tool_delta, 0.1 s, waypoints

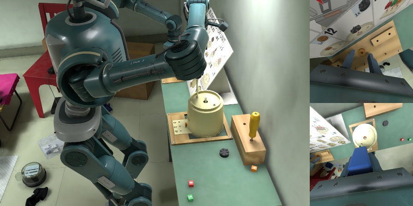R 106 637 1008, 0 100 0, 6 0 -100, 42. L 39 890 1410, 0 100 1, -67 0 -75, 40. Base. Camera 1734, -4 63 77, 100 7 0

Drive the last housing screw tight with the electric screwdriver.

R500500505500500500490 L500500500 B500500500
